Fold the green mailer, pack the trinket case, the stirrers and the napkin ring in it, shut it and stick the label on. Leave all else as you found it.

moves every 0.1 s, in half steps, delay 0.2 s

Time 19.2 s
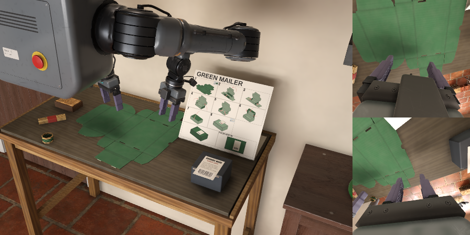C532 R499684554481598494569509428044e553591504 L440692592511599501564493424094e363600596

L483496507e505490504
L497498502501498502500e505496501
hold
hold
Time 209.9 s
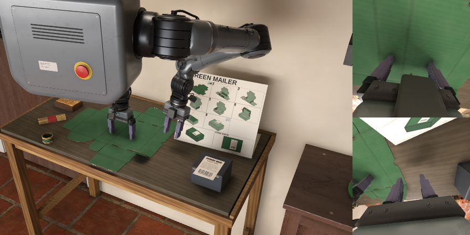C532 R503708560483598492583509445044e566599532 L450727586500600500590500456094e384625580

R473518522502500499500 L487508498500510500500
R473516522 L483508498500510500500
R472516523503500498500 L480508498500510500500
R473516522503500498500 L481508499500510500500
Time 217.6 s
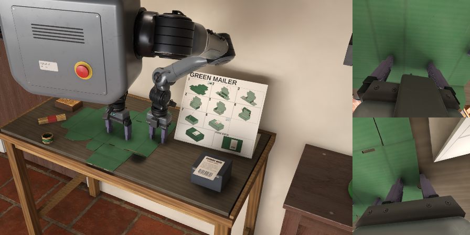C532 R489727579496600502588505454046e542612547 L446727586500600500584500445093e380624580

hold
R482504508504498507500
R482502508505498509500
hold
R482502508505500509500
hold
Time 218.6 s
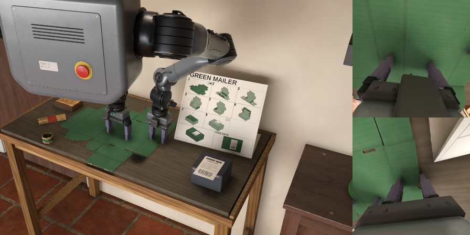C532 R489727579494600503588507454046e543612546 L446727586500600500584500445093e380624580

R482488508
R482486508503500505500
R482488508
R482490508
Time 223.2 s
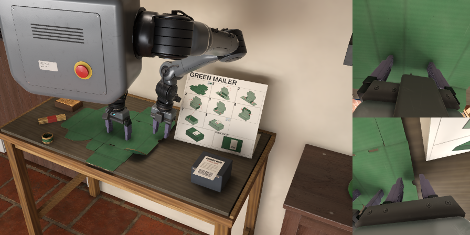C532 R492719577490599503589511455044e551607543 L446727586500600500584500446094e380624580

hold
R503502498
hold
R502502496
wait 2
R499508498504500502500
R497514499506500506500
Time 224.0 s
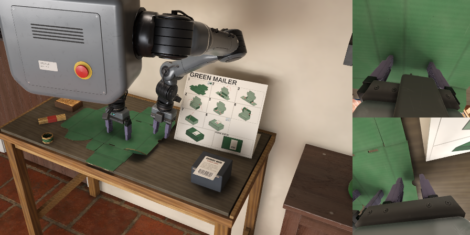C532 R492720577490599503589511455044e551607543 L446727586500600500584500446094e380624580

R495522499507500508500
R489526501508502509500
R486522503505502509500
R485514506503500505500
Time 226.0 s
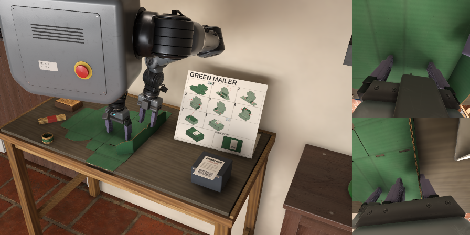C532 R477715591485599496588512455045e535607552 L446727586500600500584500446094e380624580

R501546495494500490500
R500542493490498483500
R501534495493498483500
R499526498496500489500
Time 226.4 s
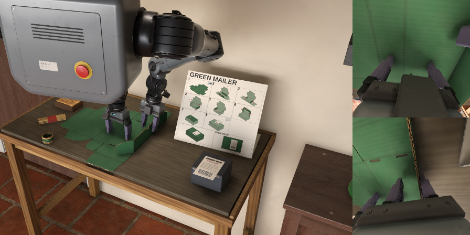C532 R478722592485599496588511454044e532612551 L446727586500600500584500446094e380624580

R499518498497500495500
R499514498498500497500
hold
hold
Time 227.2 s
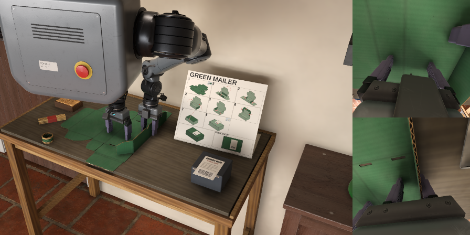C532 R479727591494599491589501455043e523614553 L446727586500600500584500446094e380624580

L464470502502482496500
L437476499503484494500
L415484493505486493500
L403490491507486492500
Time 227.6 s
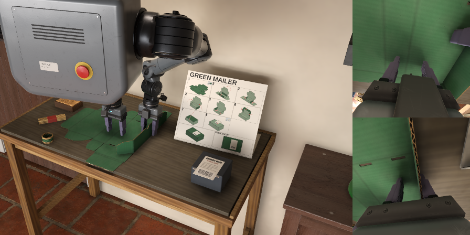C532 R479727591494599492589502455043e523614553 L442722586502600502590499456061e375623581

L397494492505486493500e384476470
L396496495503488494500e391468466
L399498505500488496500e407468466
L398502510493486500500e427470468
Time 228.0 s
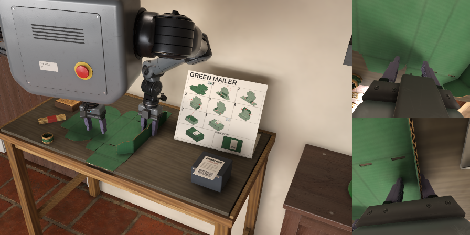C532 R479727591493599492589502455043e523614553 L421720584508600506594495466061e351619576

L406508517489488501500e446474473
L417514520490490503500e464482481
L442522512492492502500
L469528506495494503500
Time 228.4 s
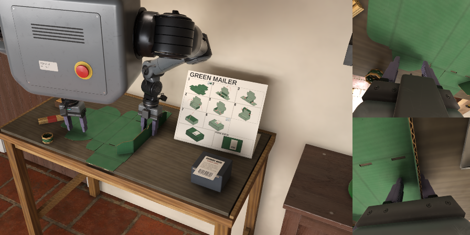C532 R479727591493599492589502455043e523614553 L400721587508600502597493475061e334612569

L492526502
L507520500
L512512498500500500500
L512504498
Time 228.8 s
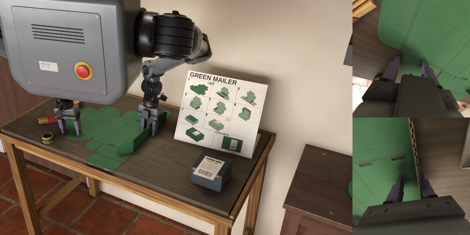C532 R479727591493599492589502455043e523614553 L395726588506600499597494478061e333613568

L516504496
R500522496 L519502496
L517502497
hold
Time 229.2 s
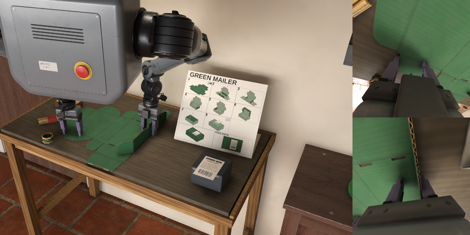C532 R478727592494599492589502455043e523614553 L396727588505600499598495479062e335614569

L516502496
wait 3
L516500496
L517498497503502494500
L517496497507502492500
L517494497515500489500
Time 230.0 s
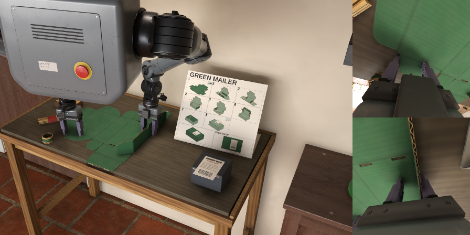C532 R478727592494599492589502455043e523614553 L396727588504600500598496479063e336615569

L517492497521500488500
L517490497524500486500
L515490498526498485500
L516488500521494488500
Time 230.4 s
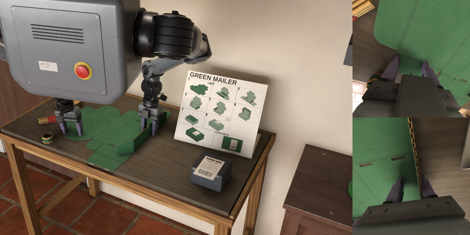C532 R479727592494600492589502455043e523614553 L397726588509599512598494479063e331614565

L514484501514490492500
L514480501509488495500
L514478501503490498500
L515476498e503490510
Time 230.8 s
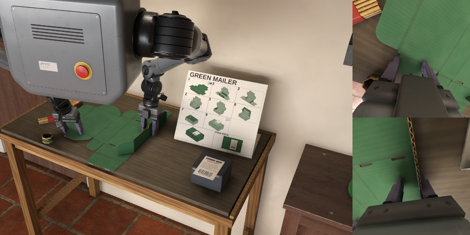C532 R479727592494600492589502455043e523614553 L397724588512596527599492485062e325613560

L517472497499502498500
L516476496
L514484497499502498500
hold
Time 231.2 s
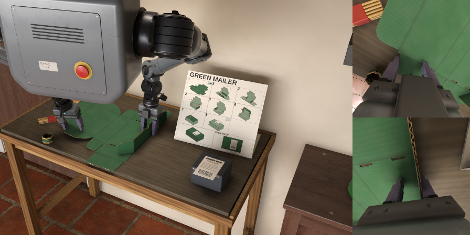C532 R479727592494600492589502455043e523614553 L398719588509596527599494488062e325611561

L512496498
hold
hold
L514492497498504497500
L518486495497506495500
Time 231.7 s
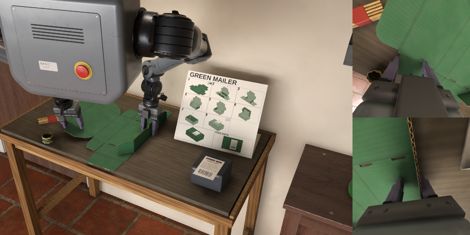C532 R479727592494600492589502455043e523614553 L398717588509596527599495488062e325611562

L522476490496510493500
L527466487493514492500
L534462483492516491500
L541460479491518489500
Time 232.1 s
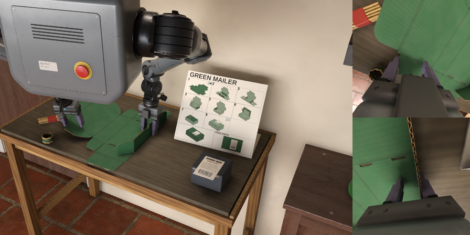C532 R479727592494600492589502455043e523614553 L399714587510596524598493484063e325610562

L548460475493520488500
L552462470496520489500
L557462467502520487500
L566466462509520483500
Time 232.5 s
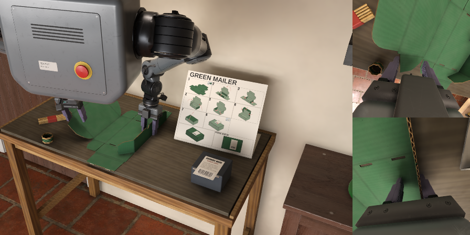C532 R479727592494600492589502455043e523614553 L405705583516597518596489473063e324607563

L568474459510520478500
L568486459511518475500e488508484
L556508466508516477500
L540532473505512481500
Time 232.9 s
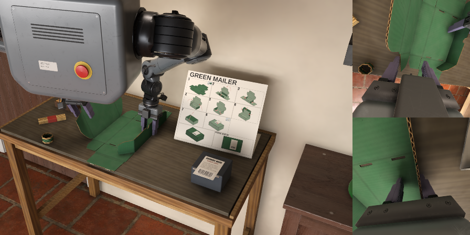C532 R479727592494600492589502455043e523614553 L416696576528593524590483460062e323606562

L521556484500506488500
L509568495501502497500
L492548502504500507500
L481544504506498515500
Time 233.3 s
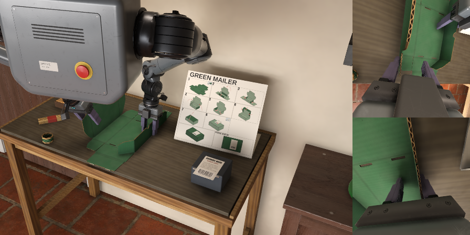C532 R479727592494600492589502455044e523614553 L423703572538588528586478454061e322611558

L479540507509498520500
L477536508510498522500
L481526506510498517500
L486516503506498510500
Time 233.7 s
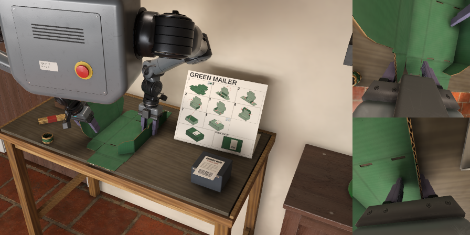C532 R479727592494600492589502455044e523614553 L419712574526590534588492454061e326616559

L493508500
L497502499501500502500
hold
hold
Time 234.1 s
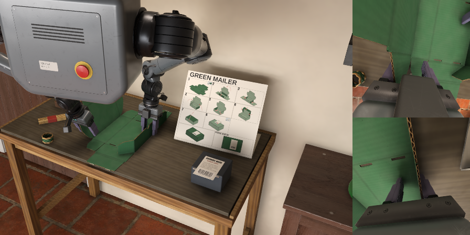C532 R479727592494600492589502455044e523614553 L417715575520591538589499455061e329619559

L496500498500500500460
L496500498500500500460
L497502499499500503460
hold
L497500499500500500500
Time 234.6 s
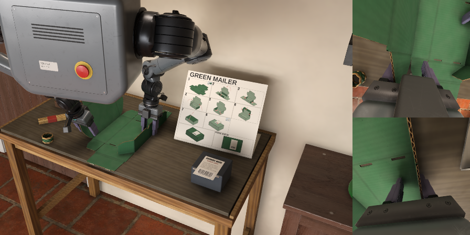C532 R479727592494600492589502455044e523614553 L417715575520590538589500454061e329619559

L496500498500500500460
L498502497500500500465
hold
hold
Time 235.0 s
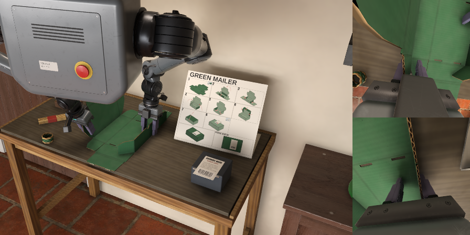C532 R479727592494600492589502455044e523614553 L417715575519591538589500454021e329619559

hold
L496496498e502494508
L499488498500500500500e501494506
L504476495498498497500e496494500
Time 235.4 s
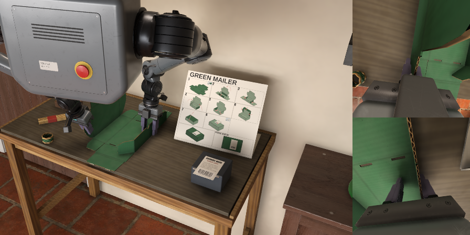C532 R479727592494600492589502455044e523614553 L417715575520591538589500455007e329619559

L511462491496498493500e493490500
L521452488494500490500
L530450483491500484500
L538458478492502482500
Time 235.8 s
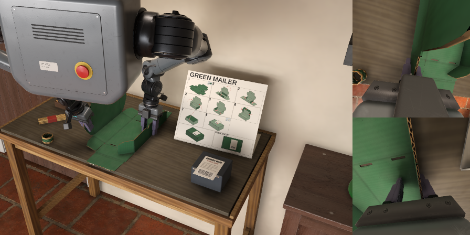C532 R479727592494600492589502455044e523614553 L418710574521591537590497456007e328617560

L548468475492502482500
L555480471491502484500
L560494468492502486500
L560510468494502490500e534530511
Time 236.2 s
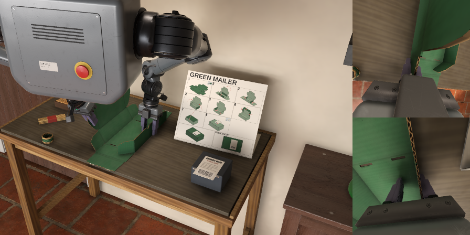C532 R479727592494600493589502455044e523614553 L425702571530590533589486457007e328617561

L557524470e544534512
L548534475500502500500
L538538478503500505500
L530536483502500508500
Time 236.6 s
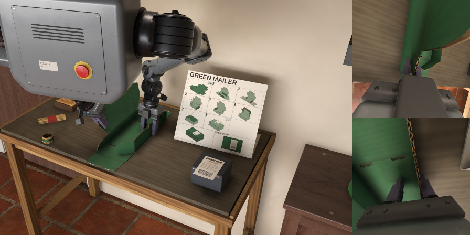C532 R479727592494600492589502455044e523614553 L437702565535589530588481457007e336623563

L521530488501500506500
L515528489501502502500
L511524491500502500500
L508522493
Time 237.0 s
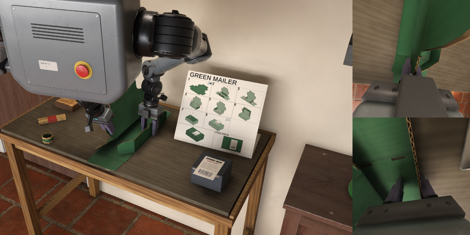C532 R479727592494600492589502455043e523614553 L443707562528590534589488457007e345631563

hold
hold
hold
hold
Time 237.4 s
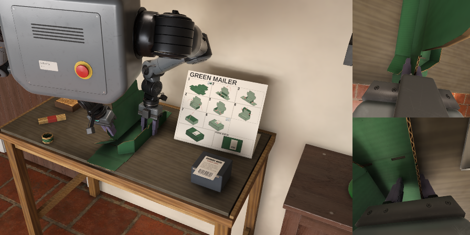C532 R479727592494600492589502455043e523614553 L444708562527590534589489456007e346632563

hold
hold
hold
hold
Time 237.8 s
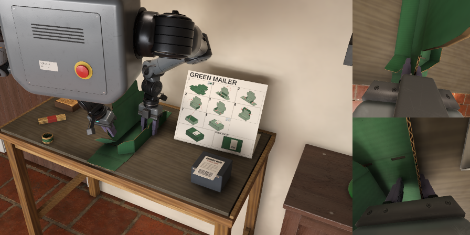C532 R479727592494600492589502455044e523614553 L444709562528590534589489456007e347632563

hold
hold
hold
hold
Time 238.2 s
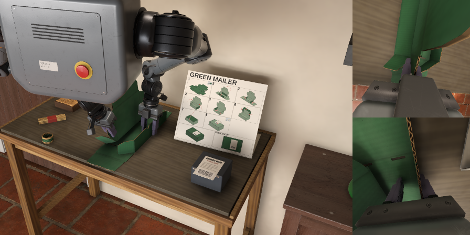C532 R479727592494600492589502455044e523614553 L444709562528590534589489456007e347632563

hold
L499506498496502498500
L496502500495502491500
L484494504491500484500
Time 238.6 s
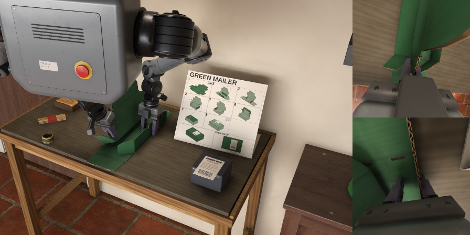C532 R479727592494600492589502455044e523614553 L444709562528590534589489456007e347632563

L470482512487500477500
L458476519485500474500e421438487
L448476523485500474500e421436478
L443482526486498476500e428440470
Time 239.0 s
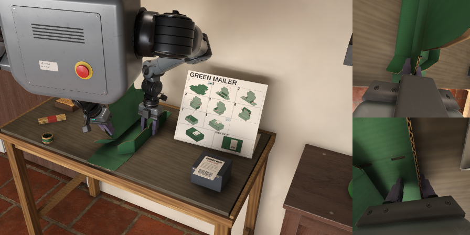C532 R479727592494600493589502455044e523614553 L441707563538588529587477456007e338625563

L442492528488498479500
L451500523491498484500
L465504515495498491500
L480504509498500497500
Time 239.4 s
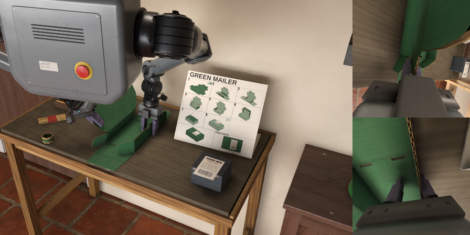C532 R479727592494600493589502455044e523614553 L431702568556581520580455460007e322612557

L490504503
hold
hold
L497500499500500500500
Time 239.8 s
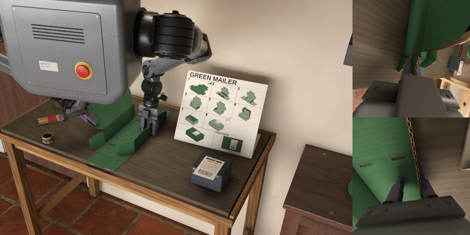C532 R479727592494600493589502455044e523614553 L426702571560578517577450461007e318608554

hold
hold
hold
L499500498500500500510
L499500498500500500508
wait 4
L494502494
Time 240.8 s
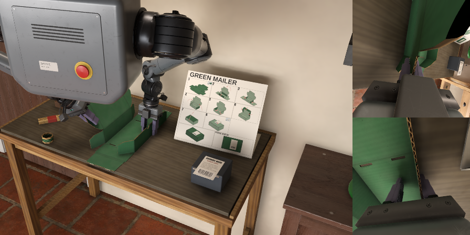C532 R479727592494600493589502455044e523614553 L426702571560578518577450461017e318608554

L489504485
L482504473
L474502455
R498520492 L468502444505502504500
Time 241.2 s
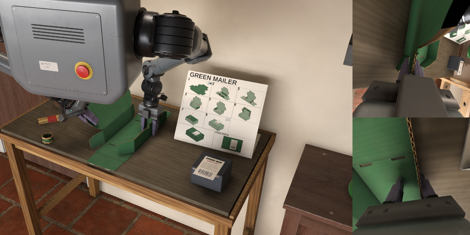C532 R479727592494600493589502455044e523614553 L425702570560578518577450461015e317608553

R498518492 L468508447513510511500
R500512491 L473512460523520519500
R502504492 L480516477535530529500
R508496491496498498500 L485520490542538538500
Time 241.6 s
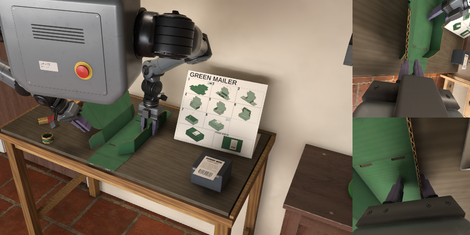C532 R479727592494600493589502455044e523614553 L420703559557580519578455456015e314607548

R518494487 L489522493543542542500e525536511
R523496492 L491522496542544545500e530542513
R518498495 L489522497537544545500e534548511
R509500495500500500500 L486522496533542546500e541552511
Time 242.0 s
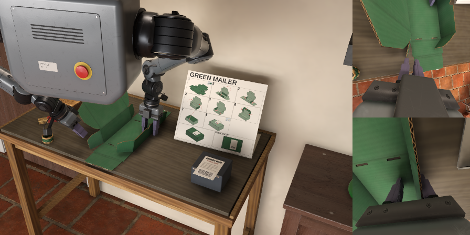C532 R480726591494599491590501456044e525613553 L416707556542586530569492428015e316613548

L488518495529538543500
L492518498527536542500
L493516500520528535500
L494510501513518523500
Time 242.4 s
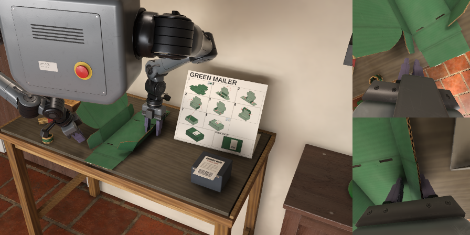C532 R483726590494599491590501456044e528613552 L413711555523588542539531413015e325623550

L495506503509512516500
L497506502506510515500
L498506501505510513500
L497506499507510512500
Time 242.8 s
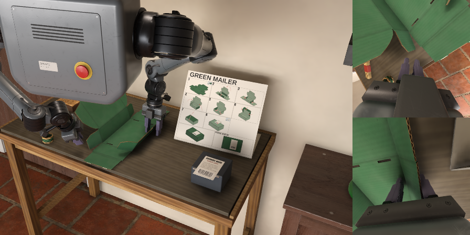C532 R483726590494599491590501456044e528613553 L412713554513587548517546413015e335632554

L505506497506510510500e512540456
L503506498505510513500e476550398
L492508498507512517500e468548367
L488508500508514518500e479542367
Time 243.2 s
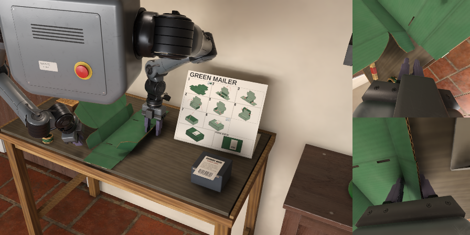C532 R483726590494599491590501456044e527613553 L413714554510586551506550414015e341638551

L490506503506508515500e493526412
Le499508466
hold
hold
